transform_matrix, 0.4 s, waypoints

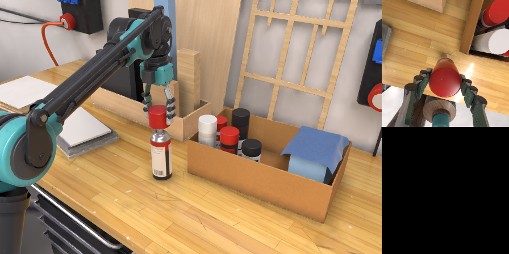R 557 541 222, 1 -1 -100, 77 -64 1, 64. Camera 542 -395 714, 10 86 -50, 99 -12 0
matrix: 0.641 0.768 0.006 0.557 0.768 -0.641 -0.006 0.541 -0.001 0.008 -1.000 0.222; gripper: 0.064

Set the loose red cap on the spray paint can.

matrix: 0.647 0.762 0.005 0.558 0.762 -0.647 -0.006 0.539 -0.001 0.008 -1.000 0.212; gripper: 0.058
